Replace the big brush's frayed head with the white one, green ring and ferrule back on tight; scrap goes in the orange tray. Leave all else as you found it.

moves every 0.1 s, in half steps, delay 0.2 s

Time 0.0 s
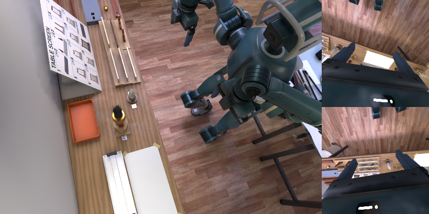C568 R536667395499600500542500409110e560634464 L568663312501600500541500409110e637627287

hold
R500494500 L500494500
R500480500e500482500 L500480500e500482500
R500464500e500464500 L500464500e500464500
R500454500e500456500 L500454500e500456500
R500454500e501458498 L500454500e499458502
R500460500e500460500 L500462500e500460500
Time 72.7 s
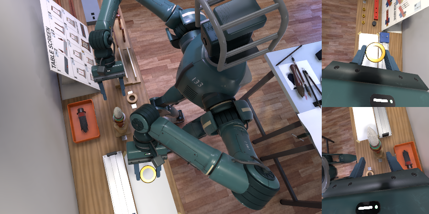C568 R473688337517579441404500472061e480649446 L504673263510579439401500484051e560621255

R490484593e538522572 L462498593500488500500
R489484595e540524566 L461500594500490500500
R490486593e542524560 L461500594500490500500
R490486593 L462498593500490500500e451486594
R488484592 L462498593499490502500e457490599
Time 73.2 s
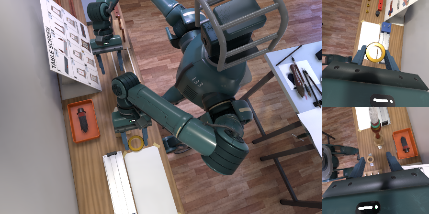C568 R470684361517579441404500472061e489654462 L495673285515579440403500476051e545616271

R489486584 L462498593499490502500e457504590
R492488572 L463500586500490500500e464508593
R493492553 L468500573500490500500e472510584
R496494535 L475498561502492501500e476516564
R498496516 L483500543e482516540
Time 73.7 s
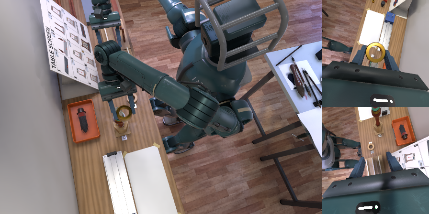C568 R467680385517579441404500472061e500660476 L485673311521578442406500466051e532616298

L489500528500498500500
R500500500 L495500513
hold
hold
L498500495
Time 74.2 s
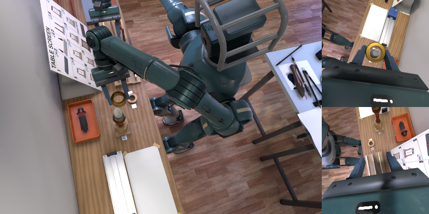C568 R466679390517579441404500472061e502662477 L480673322524579443408500462051e527619308

L495504491499498502500
L492512484499496502500
L491520479500496500500
L492534484500496500500
L496546490500494500500
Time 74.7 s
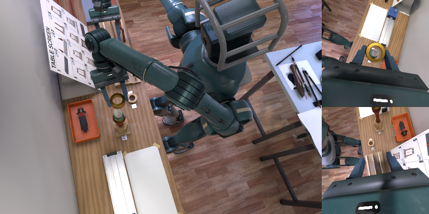C568 R466679390517579441404500472061e502662477 L479674320524579443408499461051e526620307

L498554495500494500500
L498558499500494500500
L499560502500492500500
L501556503500492500500
L500540500
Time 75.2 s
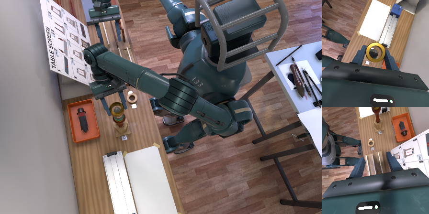C568 R466679390517579441404500472061e502662477 L478687317527579444410499456051e522624305

L500524500502498501500
L500510500
L500502500
hold
hold
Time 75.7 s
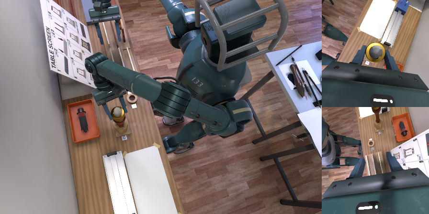C568 R466679390517579441404500472061e502662477 L478697317529579446412500452051e519627305

L502502501
L501504503
L501506503
L499510502499498497500
L500510500499494497500
L502510501500486500500
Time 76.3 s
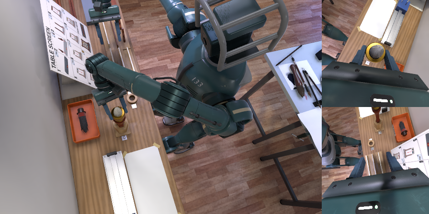C568 R467679390517579441404500472061e502662477 L478699318530579446413500451051e518628305

L502510501499478502500
L502510501500476500500
L500510500500478500500
L500510500500482500500
L502510501500486500500
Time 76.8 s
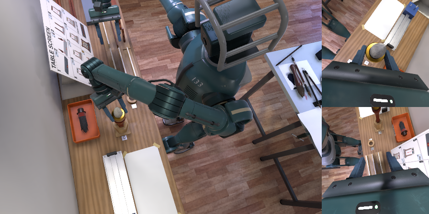C568 R466679390517579441404500472061e502662477 L478702318538579452422500438051e516631305

L502508501500490500500
L500506500500494500500
hold
L500500500500504500500
hold
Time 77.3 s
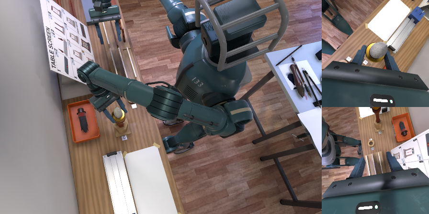C568 R467679390517579441404500472061e502662477 L478703318543579456429500430051e515633305

hold
hold
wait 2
L500500500501506498500
L500500500501514498500
L500500500500522500500
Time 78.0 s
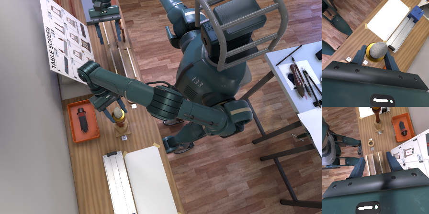C568 R466679390517579441404500472061e502662477 L478703318542579455427500432051e515633305

L500502500500532500500
L498502499501548498500
L498502499501564498500
L496504498501578498500
L496504500501590498500
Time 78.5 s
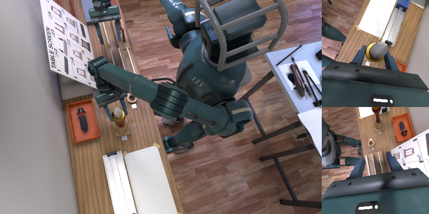C568 R466679390517579441404500472061e502662477 L478703318525579443408500460051e517630305

L496504500501600498500
L495504502501606498500
L495502502501608498500
L494502504503608499500
L496502505503608499500e549496395
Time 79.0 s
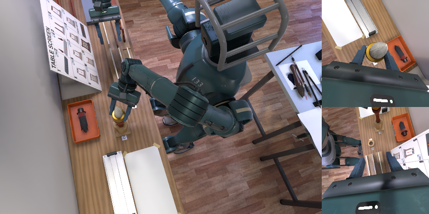C568 R467679390517579441404500472061e502662477 L477703318470578446413500549051e527619297

L498502506500608500500
L500502506500604500500e553530377
L500502506501600498500
L500502504500586500500e546544409
L500502504500568500500
